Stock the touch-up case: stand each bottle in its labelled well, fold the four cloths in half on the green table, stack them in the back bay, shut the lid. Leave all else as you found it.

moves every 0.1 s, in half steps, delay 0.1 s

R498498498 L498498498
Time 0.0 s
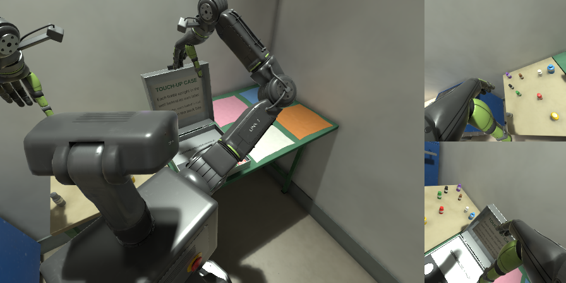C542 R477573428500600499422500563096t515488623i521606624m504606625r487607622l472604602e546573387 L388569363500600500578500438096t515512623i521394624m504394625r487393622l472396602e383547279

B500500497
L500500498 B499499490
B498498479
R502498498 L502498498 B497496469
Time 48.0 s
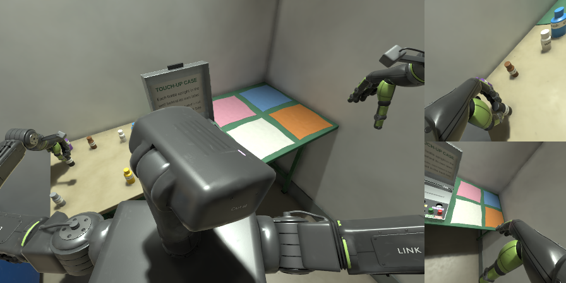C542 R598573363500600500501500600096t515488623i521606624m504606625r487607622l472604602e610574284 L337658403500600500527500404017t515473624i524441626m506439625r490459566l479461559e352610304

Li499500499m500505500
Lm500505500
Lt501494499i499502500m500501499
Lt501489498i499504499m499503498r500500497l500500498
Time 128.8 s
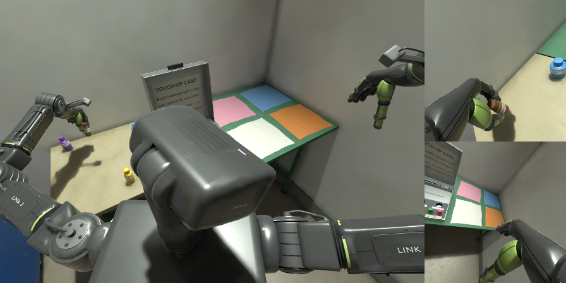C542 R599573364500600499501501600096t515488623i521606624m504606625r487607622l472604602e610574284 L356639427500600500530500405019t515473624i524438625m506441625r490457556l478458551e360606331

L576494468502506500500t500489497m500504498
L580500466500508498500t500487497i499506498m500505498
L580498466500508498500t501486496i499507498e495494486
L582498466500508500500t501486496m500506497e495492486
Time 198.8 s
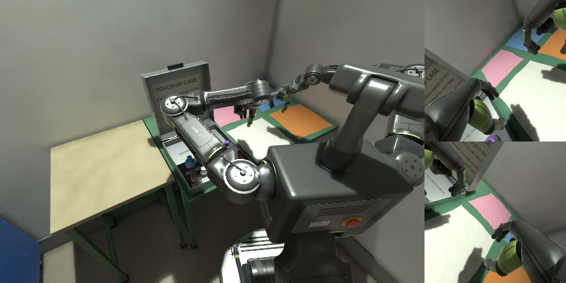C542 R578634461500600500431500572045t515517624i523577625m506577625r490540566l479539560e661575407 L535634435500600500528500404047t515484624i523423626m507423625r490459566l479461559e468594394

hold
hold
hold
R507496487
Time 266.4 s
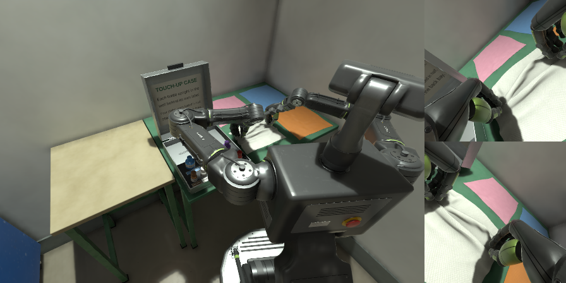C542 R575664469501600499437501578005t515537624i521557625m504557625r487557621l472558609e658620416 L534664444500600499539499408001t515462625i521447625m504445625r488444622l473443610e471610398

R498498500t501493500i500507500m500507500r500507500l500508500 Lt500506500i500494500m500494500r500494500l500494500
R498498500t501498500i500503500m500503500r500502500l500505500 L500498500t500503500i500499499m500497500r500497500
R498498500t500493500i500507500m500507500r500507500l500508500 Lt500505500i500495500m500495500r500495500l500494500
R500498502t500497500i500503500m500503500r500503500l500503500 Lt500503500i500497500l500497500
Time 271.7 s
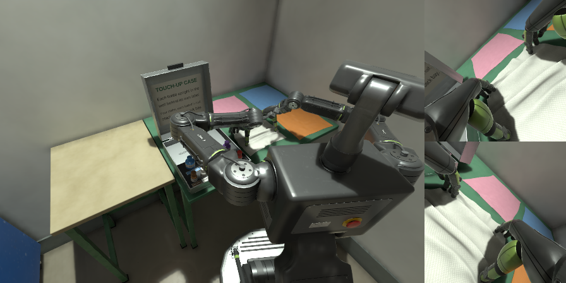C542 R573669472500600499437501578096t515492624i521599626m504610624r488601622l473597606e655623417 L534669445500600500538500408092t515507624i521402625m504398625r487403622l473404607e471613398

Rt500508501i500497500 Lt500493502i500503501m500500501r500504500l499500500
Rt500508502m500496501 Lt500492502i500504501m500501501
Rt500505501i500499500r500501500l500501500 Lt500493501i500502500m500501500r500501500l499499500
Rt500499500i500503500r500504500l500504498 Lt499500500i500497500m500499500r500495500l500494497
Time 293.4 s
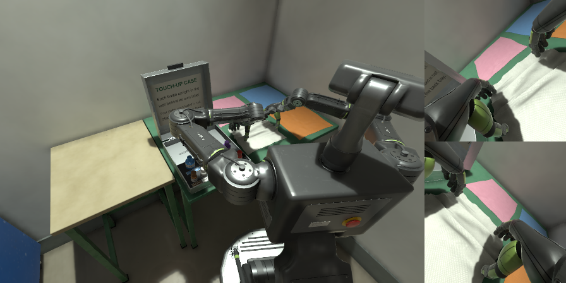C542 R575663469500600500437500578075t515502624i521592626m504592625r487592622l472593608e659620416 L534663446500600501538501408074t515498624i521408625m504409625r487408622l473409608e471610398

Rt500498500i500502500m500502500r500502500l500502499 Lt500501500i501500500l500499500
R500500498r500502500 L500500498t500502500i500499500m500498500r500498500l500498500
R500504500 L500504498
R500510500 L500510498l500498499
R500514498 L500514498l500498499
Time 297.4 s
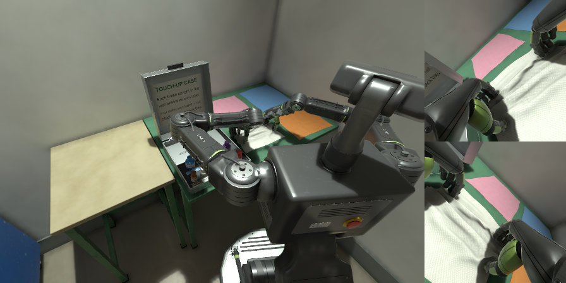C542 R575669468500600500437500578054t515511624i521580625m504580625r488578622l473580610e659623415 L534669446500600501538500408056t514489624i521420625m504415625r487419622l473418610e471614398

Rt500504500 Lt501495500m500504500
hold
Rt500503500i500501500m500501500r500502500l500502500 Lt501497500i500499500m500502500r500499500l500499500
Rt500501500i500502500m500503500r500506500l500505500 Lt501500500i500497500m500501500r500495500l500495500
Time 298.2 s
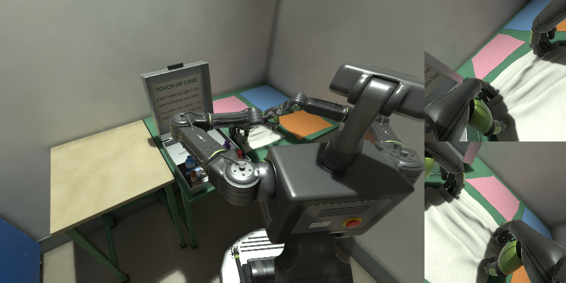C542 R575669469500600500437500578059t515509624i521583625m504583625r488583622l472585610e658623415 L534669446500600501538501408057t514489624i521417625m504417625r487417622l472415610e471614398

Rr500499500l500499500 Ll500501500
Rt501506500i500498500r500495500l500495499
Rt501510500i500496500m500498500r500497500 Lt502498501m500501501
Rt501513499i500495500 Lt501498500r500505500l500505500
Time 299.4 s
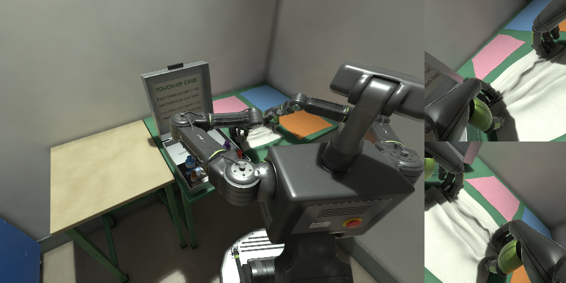C542 R575669469500600500437500578046t515515624i521575625m504577625r488573622l472575609e659623415 L534669446500600501538501408039t515478624i521427625m504421625r487426621l472424610e471614398

Rt500503500 Lt501498500m500503500l500502500
Ri500499500r500501500l500501500 Lt500503501i500498501m500500501r500497500l500497500
Rt501505500r500495500l500495500 Lt500504501m500501501
Rt501510499i500496500m500499500 Lt500504501i501497501
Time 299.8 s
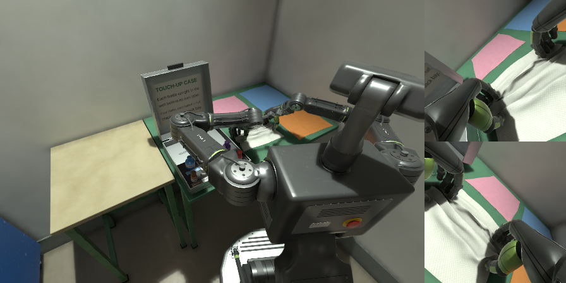C542 R575669469500600500437500578047t515514625i521575625m504576625r488576622l472578609e659623415 L534669446500600501538501408037t515478624i521428625m504424625r487427621l472425610e471614398

Rt501514498i500495499m500498499 Lt500504500i501497500m500501500
Rt501515498i500495499m500497499 Lt500504501
Ri500496499r500499500l500499500 Lt500505501
Ri500497500m500498500r500499500 Li500499500
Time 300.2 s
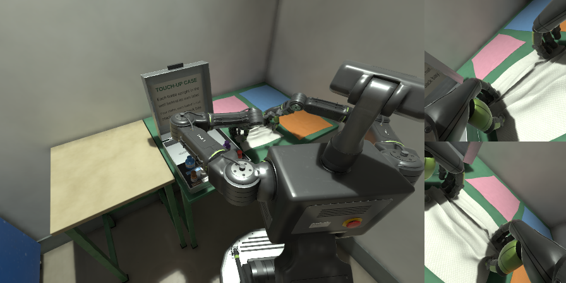C542 R575669468500600500437500578039t515518624i521571624m504574624r488571622l472573609e659623415 L534669446500600501538501408039t515479624i521425625m504426625r487425621l472423610e471614398

Rt501510499r500498500l500498500 Li500501500
Rt501507500i500500501r500498500 Lt501506500
Rt501504500r500498500l500498500
Rm500499501r500498500l500498500 Lt501504500m500501500
Ri500501500r500499500l500499500 Lt501498500i499501500r500506500l500506500
Rt500502500i500502500m500500501r500502500l500502500 Lt501493500i499504500m500501500
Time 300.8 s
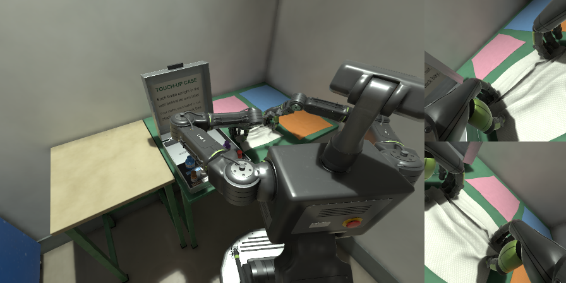C542 R575669469500600500437500578036t515520624i521569625m504572625r488568622l472570609e659623415 L534669446500600501538501408039t515480624i522426625m504426625r487425621l472423610e471614398

Rt500501500i500503500m500501500r500505500l500505500 Lt501489498i499506499m500503499
Ri500501500m500499500r500504500l500504500 Lt501489498
Rt500503500 Lt501489498i500505499m500503499r500502500l500501500
Rm499500500r500496500l501496500 Lm500502500l500501500
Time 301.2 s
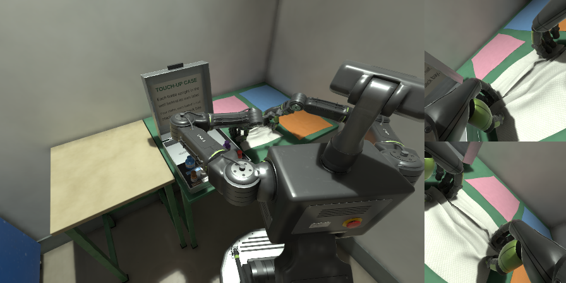C542 R575669469500600501437500578037t515520624i521571625m504572625r488572622l472574609e659623415 L534669446500600501538501408028t515472623i521430625m504428624r487431621l472429610e471614398

Rt501508499i500497500m500499500r500495500l501495500 Li500503500m500502501r500502500l500502500
Rt501512498i500495499m500498499 Lt500500501r500502500l501503500
Rl500498500 Lt499502501i500501500r500502500
Rt501514498i500496499m500498499r500499500l500499500 Li500501500m500502500r500502500l500503500
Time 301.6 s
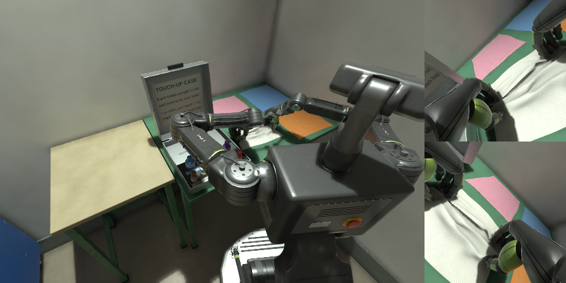C542 R575669469500600500437500578034t515520624i521568625m504570625r488567622l473569609e659623415 L534669446500600502538502408022t516467623i521431625m504430625r487433621l472431610e471614398

Rr500499500l500499500 Lt499503501r500502500
Rm500499500 Lt500498500i500503500m500503500
Rt501512498i500498500m500498500r500498500l500498500 Lt500497500i500504500
Ri500498500m500498500 Lt500495499i500505500m500504500r500501500l500501500
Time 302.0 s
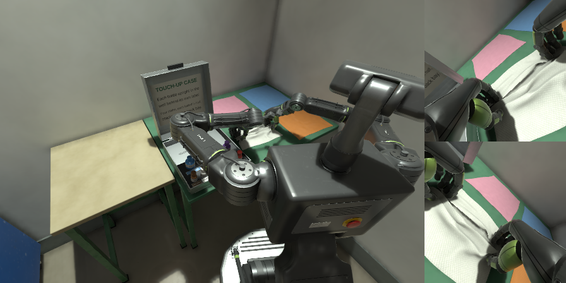C542 R575669469500600500437500578027t515525624i521566624m504569624r488566622l473568609e659623415 L534669447500600502538502408021t516468623i521432625m504431625r487435621l472433610e471614398

Ri500497500m500498500r500498500l500498500 Lt500495499i500506499r500502501
Rt501509498m500498500r500498500l500498500 Lt500496499m500504500l501502500
Rt501508498i500497499m500498500r500498500l500498500 Lt500499500r500503500l501502500
Ri500497500m500498500r500498500l500497500 Lt500502501i500502500l500502500
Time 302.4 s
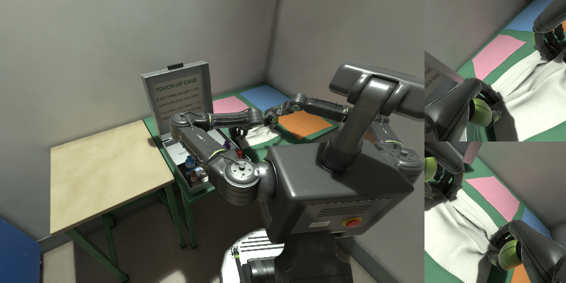C542 R575669469500600501437499578016t516534622i521563624m504566624r488564622l473566609e659624415 L534669447500600502539502408014t516463622i521435625m504432625r487437622l472435610e471614398

Rt500502500i500498500r500498500 Lt500504501
Rt500498501i500500501 Lt500505501l500501500
Rt499496502m500499501r500498500l500499500 Lr500501500l500501500
Rl500499500 Lt499503501i501500500
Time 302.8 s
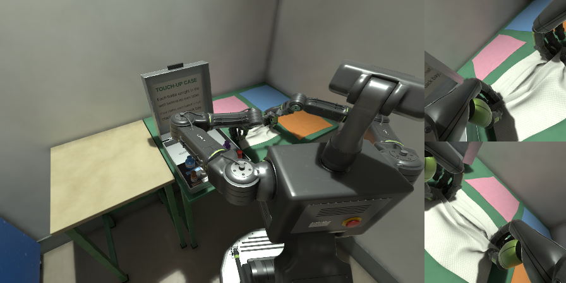C542 R574669469499600501437499578013t516536622i521563625m504565624r488561622l472563609e659624415 L534669447500600502538502408018t516467623i521435625m504432625r487439621l472437610e471614398

Rt500496501r500498500l500498500
Rr500498500 Lt500502501i500499500
Rm500499500 Lt500501500i500501500
Rt500498501r500501500l500501500 Lt500497499i499502499m500504499
Rt499497501i500501500m500501500r500502500l500502500 Lt500495498i500504499
Rt500501500i500499500m500499500r500501500l500501500 Lt500493498i500504499m500505499
Rt500506498i500497499m500498499r500499500l500499500 L502506494i500504499
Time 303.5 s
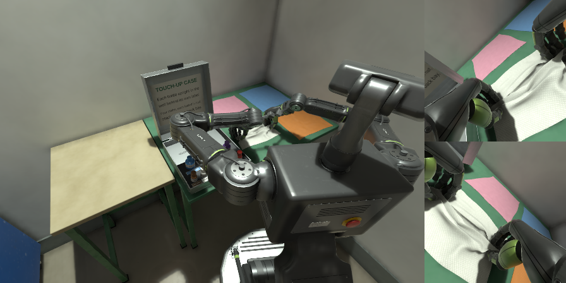C542 R574669469499600501437499578016t516533623i521563625m504565625r488560622l472563609e659624415 L534669447500600502538502408014t516464622i521437624m504433625r487439621l472437610e471614398

Rt500508498i500495499m500497499
hold
Ll500501500
Rm500498500l500499500 Lt500499500
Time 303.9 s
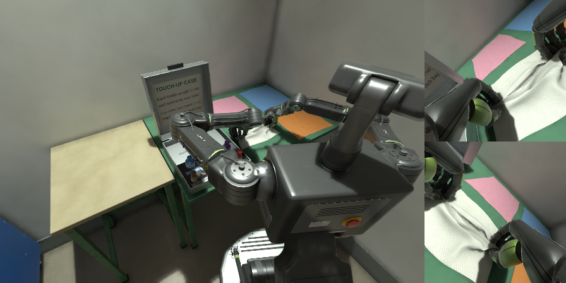C542 R574669469499600501437498578008t516540622i521562625m504563624r488559622l472561609e659624415 L534669447500600502539502408009t516460622i521438624m504434625r487440621l472437610e471614398

Rt500502499i500495499r500499500 Lm500504500r500501500
Rm500498500
Rl500499500 Lt500499500i500503500
Rt500502500r500499500 Lt500499500
Lt500499500m500504499r500501500l500501500
Rm500498500 Lt500498499i500503499m500505499
Ri499495499m500497500r500499500l500499500 Lr500501500l500502500
Lr500501500
Rt500502499r500499500 Lt500499500
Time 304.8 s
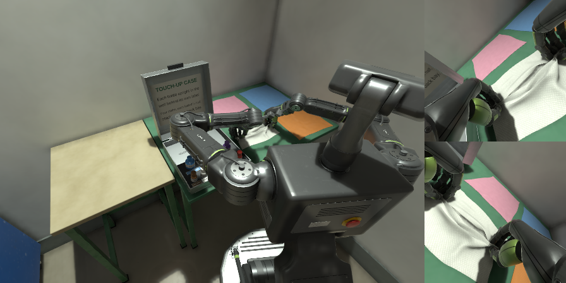C542 R574669469499600502437498578004t516542622i521559625m504562625r488558622l472559609e659624415 L534669447500600502539502408005t516458621i521440624m504437625r487441621l472440610e471614398

Ri500496499m500497499r500499500l500499500
Rt501503499i500496499
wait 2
R504504494 L502502494
R504500494r500499500 L502500494
R502498496 L502496494t500499500
R502494496m500498500 L502492494r500501500
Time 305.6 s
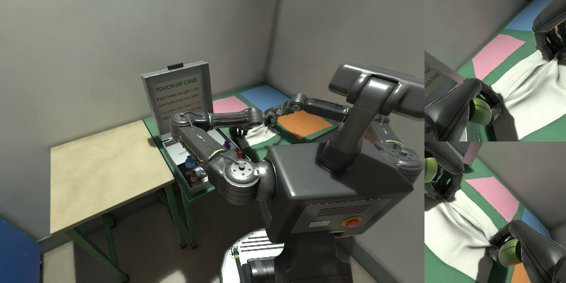C542 R575669469500600501437499578002t516542622i521558625m504560624r488556622l472558609e659624415 L534669446500600501538501408004t516458621i521441624m504438625r487442621l472440610e471614398

R502490498i500496499 L502490496t500498500i500502500m500502500
R500486498t500503499l501499500 L500486498i500502500m500502500l501501500
R500484498i500496499m500499500r500499500 L500486500r500501500
R500484498 L500486500t500498500i500503500m500502500r500502500l500502500
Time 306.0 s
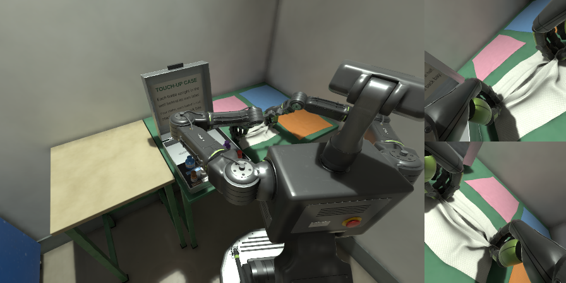C542 R575667469500600501437499578002t516542622i521558625m504559625r488556622l472558609e659623415 L534667446500600501538501408001t516458622i521442624m504440624r487443621l472441610e471613398

R500484500t500504499 L500484498t500497499
R500486498m500498499 L500484498m500502500l500502500
R500486498i500496499 L500486498t500496499i500504499r500502500
R502486498r500499500l500499500 L500486498m500502500
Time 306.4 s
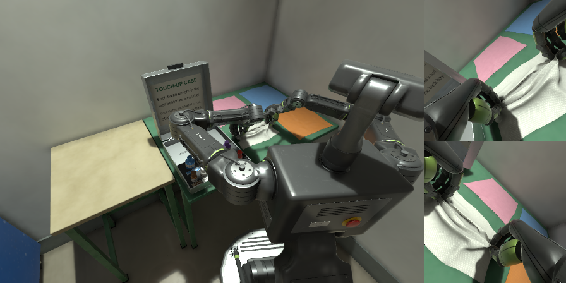C542 R575664469500600501437499578001t516542622i521557625m504559624r488555622l473557609e659621416 L534664446500600501538501408000t516458622i521443625m504442624r487445621l472443610e471612398

R502486498 L500486498l500501500
R500486498t500505499 L500486498t500495499i499504499r500501500l500501500e502486502
R500490498 Lt500495498m500502499l500502500
R500494498i499495499 Li499505499r500501500
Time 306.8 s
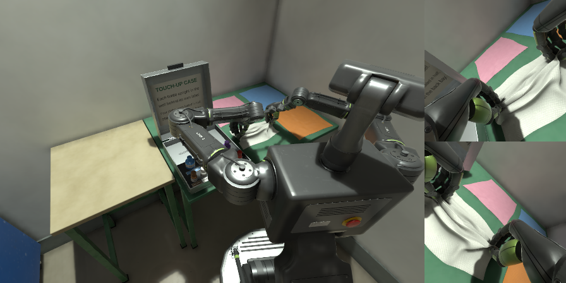C542 R575661469500600501437499578001t516542622i521557625m504559624r488554622l473556609e659620416 L534662446500600501539501408000t516457623i521443625m504443625r487446621l472444610e471610398

Rm500498500r500499500l500499500 L502498498t500494498m500502499r500501500
Rt500505498i499494498
Ri500494498m500497500
Rt501506498r500499500l500499500 L500498498i500505498m500502500r500501500l500501500
R500492498i500494498 L500494498
R500484498 L500484498
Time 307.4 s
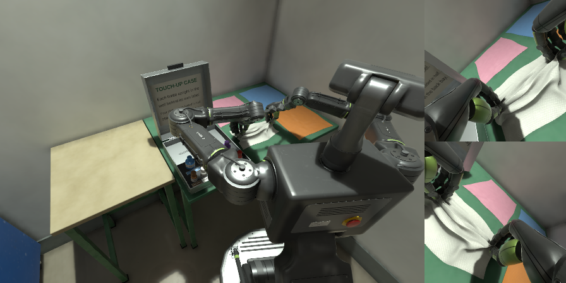C542 R575661468500600501437499578001t516542623i521557625m504558625r488553622l473555609e659620416 L534662446500600501538501408000t516457623i521443625m504444625r487448621l472446610e471609398

R500476498 L500476498
R500474498t500507498 L500474498i500506498
R500474498 L500472498
R500472498 L500472498
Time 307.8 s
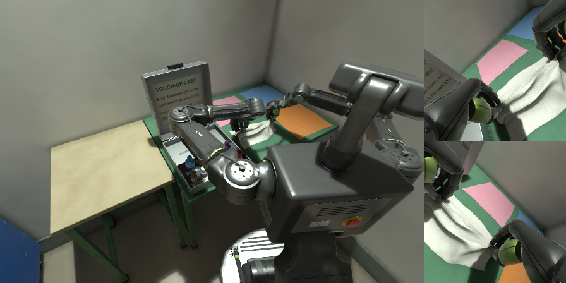C542 R575657469500600501437499578000t516542623i521557625m504558625r488553622l473555609e659618416 L534657446500600501539501408000t516457623i521443625m504444625r487448621l472446610e471608398

R500472498i500493498m500497499r500499500l500499500 L500472498
R500474498 L500472498
R500472498 L500474498
R500472498e498484502 L500474498
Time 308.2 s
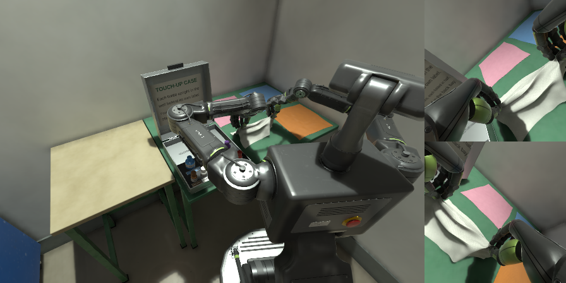C542 R575651469500600501437499578000t516542623i522557626m504557625r488552622l472554609e659616416 L534651446500600501539501408000t516457623i521443625m504444625r487448621l472446610e471605398

R500474498t500508497e498482502 L500474498
R502474498e496486502 L500472498
R500472498e496484502 L502472498
R500474498e496486502 L502474498
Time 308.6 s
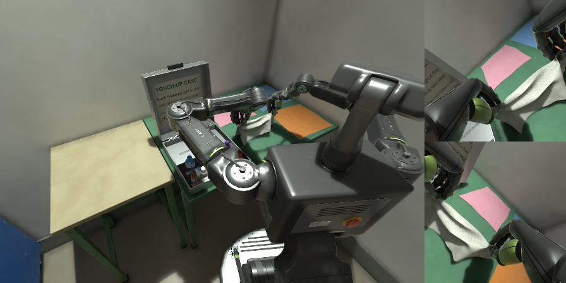C542 R575645469500600501438499578000t516542623i522557626m503557625r488552622l472554609e658612417 L534646446500600501539501408000t516457623i521443625m504444625r487448621l472446610e471602398

R500480498 L500482498
L500488498
L500496498
hold
